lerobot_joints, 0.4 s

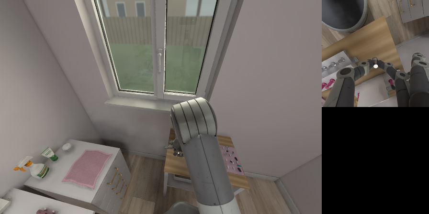R joints -50 36 -28 121 33 34 -89, 476 211 91, 3 7 -100, 34 94 8, 7, tips 0 -16 175, 30 107 171, 0 14 178, -30 107 171. Torso joints 769. Base. Camera 20 188 891, 74 28 -62, 35 -94 0
{"j1.pos": -49.6, "j2.pos": 35.6, "j3.pos": -28.2, "j4.pos": 121.4, "j5.pos": 32.8, "j6.pos": 33.8, "j7.pos": -89.3, "grip.pos": 4, "thumb_x.pos": 0.0, "thumb_y.pos": -16.3, "thumb_z.pos": 175.5, "index_x.pos": 30.3, "index_y.pos": 107.4, "index_z.pos": 170.7, "middle_x.pos": 0.0, "middle_y.pos": 13.7, "middle_z.pos": 178.0, "ring_x.pos": -30.3, "ring_y.pos": 107.4, "ring_z.pos": 170.7, "t1.pos": 768.6, "forward.pos": 0.0, "left.pos": 0.0, "turn_left.pos": 0.0}

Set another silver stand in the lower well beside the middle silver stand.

{"j1.pos": -33.1, "j2.pos": 29.8, "j3.pos": -24.8, "j4.pos": 128.6, "j5.pos": 35.2, "j6.pos": 30.7, "j7.pos": -105.5, "grip.pos": 0, "thumb_x.pos": 0.0, "thumb_y.pos": -3.7, "thumb_z.pos": 170.1, "index_x.pos": 30.3, "index_y.pos": 108.2, "index_z.pos": 170.0, "middle_x.pos": 0.0, "middle_y.pos": -6.4, "middle_z.pos": 168.8, "ring_x.pos": -30.3, "ring_y.pos": 108.2, "ring_z.pos": 170.1, "t1.pos": 769.8, "forward.pos": 0.1, "left.pos": 0.0, "turn_left.pos": 0.0}
